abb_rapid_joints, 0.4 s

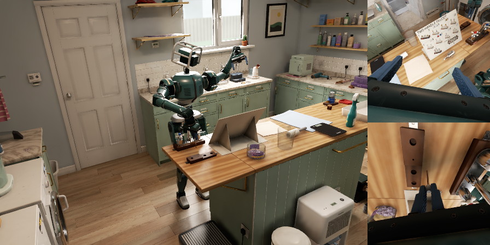R joints 93 37 -102 56 -65 83 89, 578 -263 1030, -10 28 -95, -95 -31 0, 11. L joints 99 123 -38 113 138 -93 140, 204 431 1379, 73 -37 -57, -63 -69 -36, 110. Torso joints 479. Base. Camera 1987 -1058 1811, -83 42 -38, 47 88 -6
T_ROB_R: MoveAbsJ [92.8,36.8,-101.6,56.2,-65.0,83.5,88.6], vmax, fine, tool0;
T_ROB_R: g_MoveTo 11.4;
T_ROB_L: MoveAbsJ [98.7,123.2,-37.7,112.7,137.6,-93.1,139.9], vmax, fine, tool0;
T_ROB_L: g_MoveTo 110.0;
Set_torso [478.6];
Set_base [0.0,0.0,0.0];

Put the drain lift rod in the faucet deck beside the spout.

T_ROB_R: MoveAbsJ [96.2,39.7,-103.1,65.3,-64.5,88.1,77.0], vmax, fine, tool0;
T_ROB_R: g_MoveTo 0.0;
T_ROB_L: MoveAbsJ [98.8,123.2,-37.8,112.7,137.6,-93.0,139.9], vmax, fine, tool0;
Set_base [0.0,-0.1,0.0];
